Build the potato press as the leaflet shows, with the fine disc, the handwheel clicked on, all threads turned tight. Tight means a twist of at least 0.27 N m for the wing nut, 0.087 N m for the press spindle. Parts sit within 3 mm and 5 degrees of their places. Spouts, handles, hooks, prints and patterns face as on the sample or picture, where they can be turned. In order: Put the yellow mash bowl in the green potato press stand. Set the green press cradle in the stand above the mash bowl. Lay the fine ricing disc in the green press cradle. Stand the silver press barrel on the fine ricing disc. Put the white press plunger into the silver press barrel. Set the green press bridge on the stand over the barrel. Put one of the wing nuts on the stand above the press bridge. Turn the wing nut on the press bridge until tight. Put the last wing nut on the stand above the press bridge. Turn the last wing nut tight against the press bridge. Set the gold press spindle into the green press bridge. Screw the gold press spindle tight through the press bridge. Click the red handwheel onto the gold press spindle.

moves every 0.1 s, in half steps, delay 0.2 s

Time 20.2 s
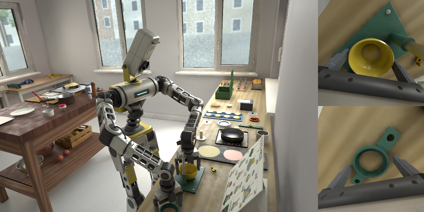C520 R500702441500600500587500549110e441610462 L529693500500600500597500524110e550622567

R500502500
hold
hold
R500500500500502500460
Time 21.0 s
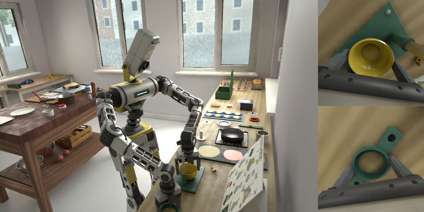C520 R500703441500600500588500548091e441611462 L529693500500600500597500524110e550622567

R500500500500500500490
hold
hold
hold
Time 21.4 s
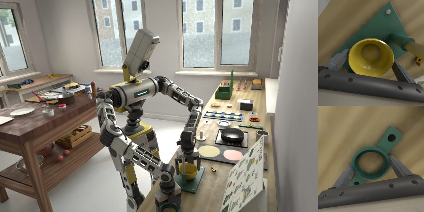C520 R500703441500600500588500548091e441611462 L529693500500600500597500524110e550622567

hold
R500482500 L500478500
R500460500 L500450500
R503428501 L501422502
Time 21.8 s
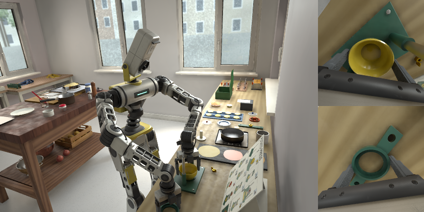C520 R500703441500600500587500548091e441611462 L529693500500600500597500524110e550622567

R501404504e481440486 L501404502e520450503
R503394507 L501394502e520442501
R505396513 L502392506
R509398518 L505394513
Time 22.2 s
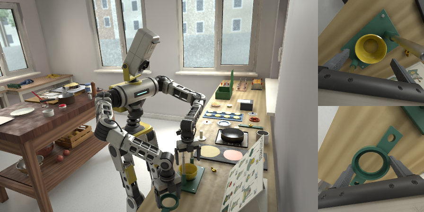C520 R500685442500600500587500548091e437602459 L529675500500600500597500524110e554614567

R513396523500502500500 L512396523
R515400533 L521406541
R518406540501502502500 L532420558500498500460
R525414550501502502500e515450509 L540442577500498500460
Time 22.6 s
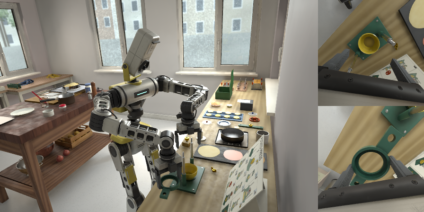C520 R502663446501600500588500548091e434590458 L531651504500600500597500524110e558603570

R531422561500504500500 L544464588500500500460
R536434572500504500500 L547488595501500502460
R541448580500504500500 L546504598503498501469e528498601
R543464586500504500500 L544518599
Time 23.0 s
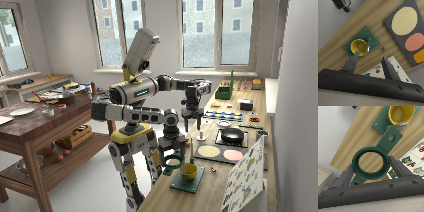C520 R508644458500600500589500546091e436580460 L540640521500600499597500525045e567597585

R546474592502504499500 L543524597
R546482593502504499500e555482525 L543524597
R546492593500506500500e560480532 L542526598
R546504593500506500500 L540526598500498500500
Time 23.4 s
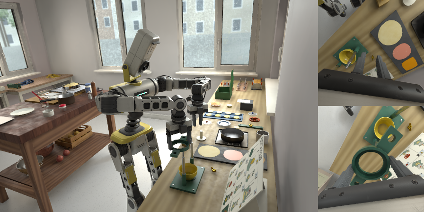C520 R518637478500600500590500543091e446576464 L550644543500600500597500526028e571599609

R543518586500504500500 L540526598
R531534561 L539526596
R517544532501502497500 L537526597
R505538513 L536524600502498499500
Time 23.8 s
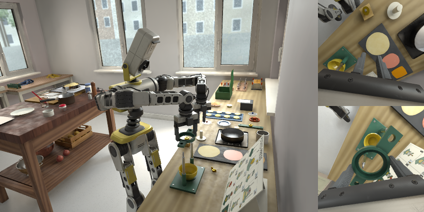C520 R528639497500600500592500539091e460574472 L559649565500600499596501526028e567599634

R501524504500500500500 L536524600
R500510500 L534526601
L534526601
L532526601
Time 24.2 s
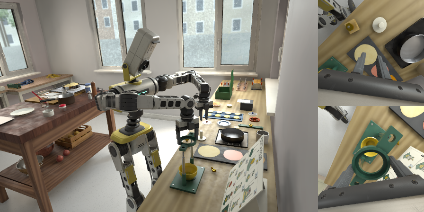C520 R529646500500600500592500539091e463577473 L567655587500600500596500527028e556596656

L530528600500498500500
L530528600e442480543
L530528600
L530528600
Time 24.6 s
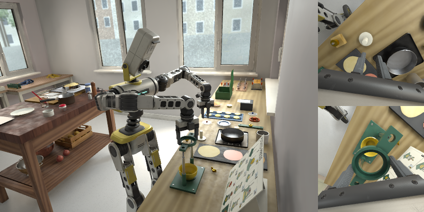C520 R529646500500600500592500539091e463578473 L574661610500600500596500528028e542589670

L528530601
L528532601502498499500
L525532600
L523534601e480502510
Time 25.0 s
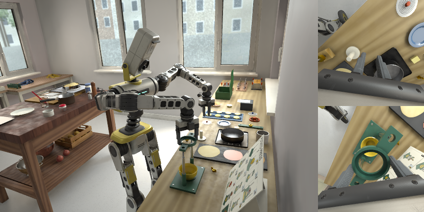C520 R529646500500600500592500539091e463577473 L581669635500600500596500529028e530584677

L523536601
L523540599500498500500
L522544597
L520548593
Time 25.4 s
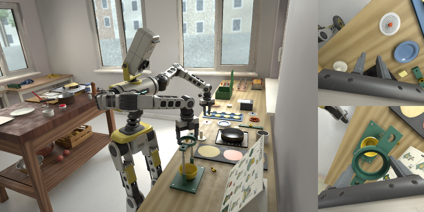C520 R529646500500600500592500539091e463577473 L586677657499600500595501530028e528585678

L517554586
L512558562
L508554536
L504540516
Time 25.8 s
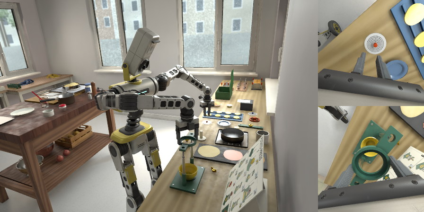C520 R529646500500600500592500539091e463577473 L590687674499600500595501530028e532588676

L500524506
L498510501
L500502500
hold
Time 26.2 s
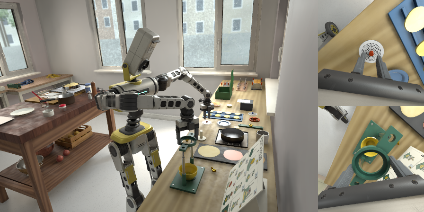C520 R529646500500600500592500539091e463577473 L590695678499600500595501530028e537592673

hold
R500504500
R500510500
R497512499
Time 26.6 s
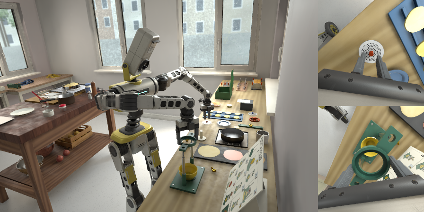C520 R529646500500600500592500539091e463577473 L591695678500600500595500530028e537592673

R497512499
R500514500
R500518500
R500522500
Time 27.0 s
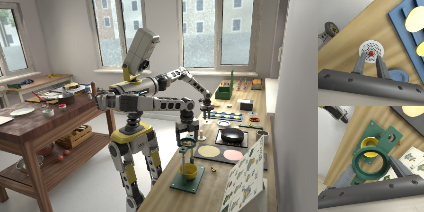C520 R529649500500600500592500539091e463579473 L591695678500600500595500530028e537592673

R500526500
R500520500
R500510500
hold
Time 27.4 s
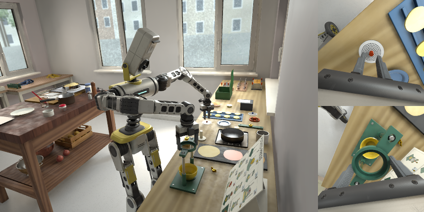C520 R529655500500600500592500539091e464581473 L591695678500600500595500530028e537592673

hold
hold
R500504500
R500508500
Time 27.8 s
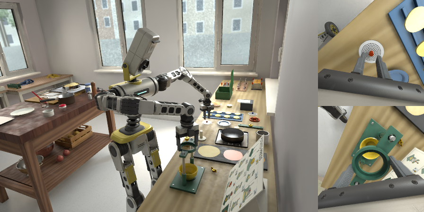C520 R529655500500600500592500539091e464582473 L591695678500600500595500530028e537592673

R500512500
R501514502
R501526502
R500538500
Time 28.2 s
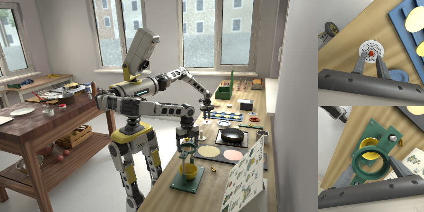C520 R529658500500600500592500539091e465583473 L591695678500600500595500530028e537592673

R500542500
R500542500
R500542500
R500542500
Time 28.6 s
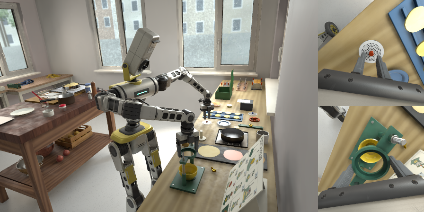C520 R529666500500600500592500539091e466587473 L591695678500600500595500530028e537592673

R500542500
R500540500
R500538500
R500532500
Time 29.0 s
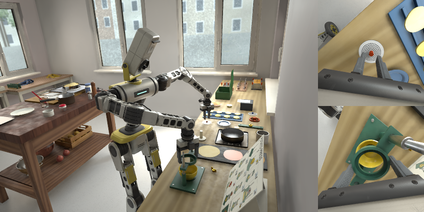C520 R529676500500600500592500539091e467593474 L591695678500600500595500530028e537592673

R500520500
R500510500
hold
hold
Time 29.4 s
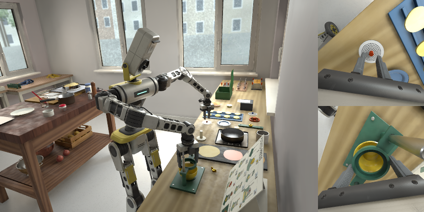C520 R529682500500600500592500539091e468597475 L591695678500600500595500530028e537592673

R500500500502500499517
hold
R500502500500500500500
hold
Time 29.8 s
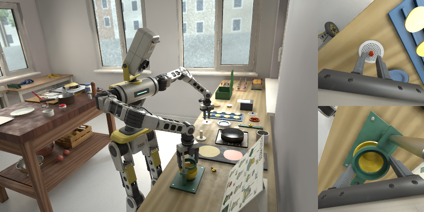C520 R529682500501600500592499539105e468597475 L591695678500600500595500530028e537592673

hold
hold
L501512497
L503524497
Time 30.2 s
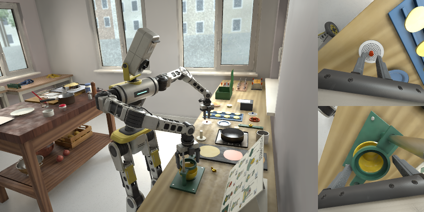C520 R529682500500600500592500539108e468597475 L591695678500600500595500530028e537592673

L504528499499500498500
L502526499
L500520500
L500514500
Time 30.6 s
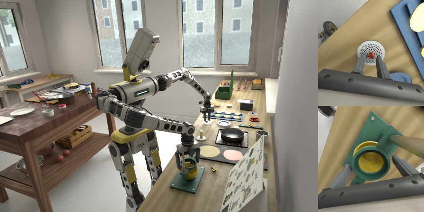C520 R529682500500600500592500539108e468597475 L591700677500600500595500530028e540593671

hold
L500502500
hold
hold
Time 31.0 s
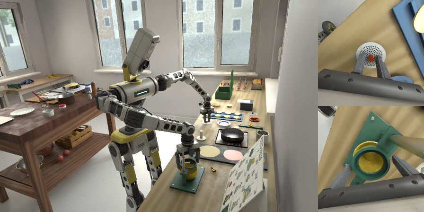C520 R529682500500600500592500539108e468597475 L591702677500600500595500530028e542594670

L500500500500500500472
hold
hold
hold
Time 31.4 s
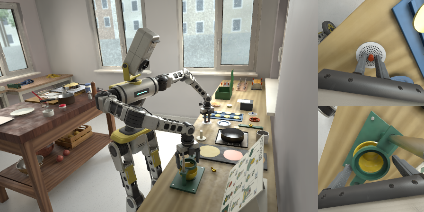C520 R529682500500600500592500539108e468597475 L591703677500600500595500530013e543594670

hold
hold
R500482500 L499482498
R497458499 L498464494
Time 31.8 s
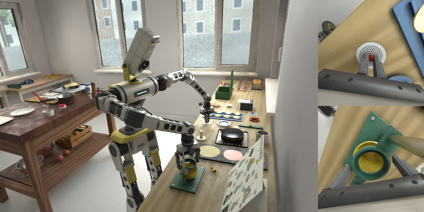C520 R529682500500600500592500539108e468597475 L591703677500600500595500530013e543594670

R492430497500502500500e487450488 L492444475e483490516
R485408491500504500500 L490432448e458470525
R471402482500510500500 L486432428e461472522
R455408475500516500500 L483440416
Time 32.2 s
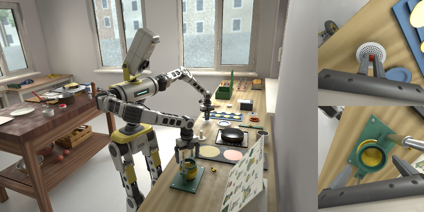C520 R528670499501600500593499538108e466591473 L590693673500600500595500530013e538591673

R439422466501522502500 L480450409
R428436460501526502487 L479454405
R419448455500528500500 L479456405
R412460453500528500500 L477460406
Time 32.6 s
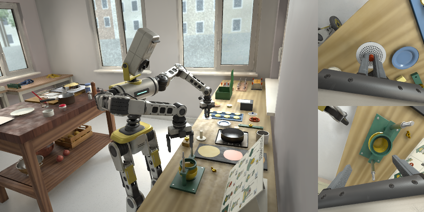C520 R517651493501600500597499525106e454579467 L586681654501600500595499530013e531585677

R408470453501530502500 L476462404498502501500
R406478454501532502500 L476464402
R402486455501532502500e391496492 L476464402e525516488
R403490457501530502500 L474464405e530522484
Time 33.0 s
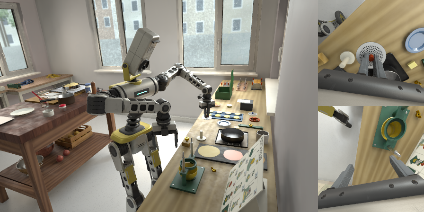C520 R497643483501600500600499502095e433574460 L581672633501600500596499529013e532584676

R402492460501530502500 L473466405500502500500
R399496459501530502500 L472468404
R399498459500530500500 L472468404
R399498463498532501500 L470466404
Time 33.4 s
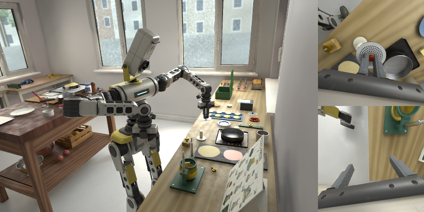C520 R475641474501600501598499479095e408575460 L575664612501600500596499528013e539588672

R400496465499530503500 L470468404
R400496465501530502500 L470470404
R397498464501530502500 L467468403
R396498467501530502500 L466468404500502500500
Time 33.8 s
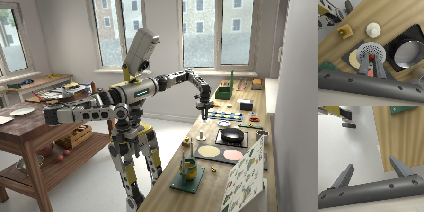C520 R453640466501600500590499456095e383585467 L569657590501600500596499528013e551593662

R399496469499528503500 L466470406e553516412
R404496472499526503500e447560562 L466470406e548508405
R422498478500522500500 L464468407e539504400
R444500484500516500500 L462470405498502501500
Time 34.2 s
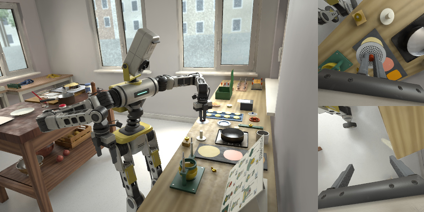C520 R430639459501600500578500437095e365598480 L561650569501600500596499527013e564599644

R468498491499508503500e488504518 L462470405
L463468407
L461468408
L458470407500502500500
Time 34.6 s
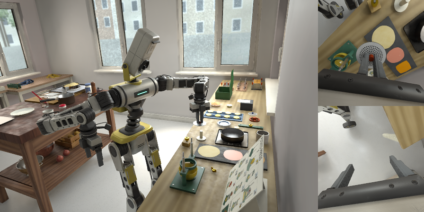C520 R420639456501600500571500430095e359606489 L553643548501600500596500527013e571599620

L458472407
L458478407
L456492406
L454508407
